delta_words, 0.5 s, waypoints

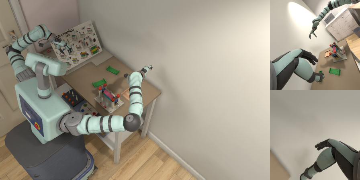R 169 1050 983, 27 88 39, 50 -48 72, 81, tips 13 -10 103, 18 89 104, 3 90 105. L -377 1044 1130, 30 95 -4, -94 30 15, 36, tips 13 -15 104, 20 -64 106, 6 -63 105. Base. Camera 1363, 7 78 62, 100 -9 0

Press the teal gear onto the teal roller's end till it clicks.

R right 0i500500500 L left 93 up 32 away 140 ccw 30 tipright 3 open 1t500500500i500500500m500500500 B500500500
